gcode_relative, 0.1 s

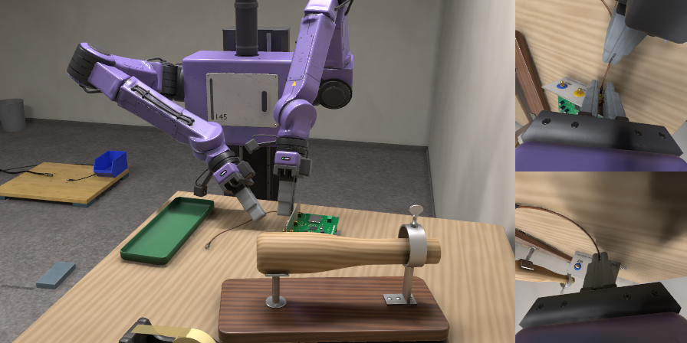R 479 101 31, 43 63 -64, -88 16 -44, 2. L 484 162 47, 41 -4 -91, -91 9 -41, 15. Camera 1478 275 511, -92 -16 -35, -17 99 -1

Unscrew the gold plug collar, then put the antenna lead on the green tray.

T1 G91 G1 X0.0 Y0.0 Z0.0 A0.0 B0.0 C0.0 S2.7
T2 G91 G1 X0.0 Y0.2 Z-0.2 A0.3 B1.6 C-0.1 S14.7
